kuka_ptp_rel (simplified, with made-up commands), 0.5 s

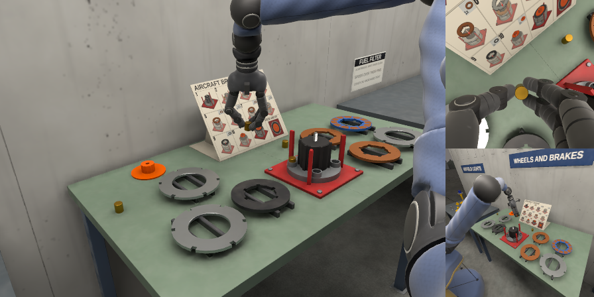R joints 3 131 2 112 -79 25 -82, 544 -681 150, 8 -24 -97, -96 -29 -1, 10, tips 0 -17 177, 15 14 178, -15 15 179. Torso joints 304. Base. Camera 244 290 513, 34 -85 -41, -94 -35 -4

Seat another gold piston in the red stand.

PTP_REL {A1 16.70, A2 6.09, A3 -18.75, A4 6.91, A5 7.31, A6 2.33, A7 -11.58}
GRIP(0.0)
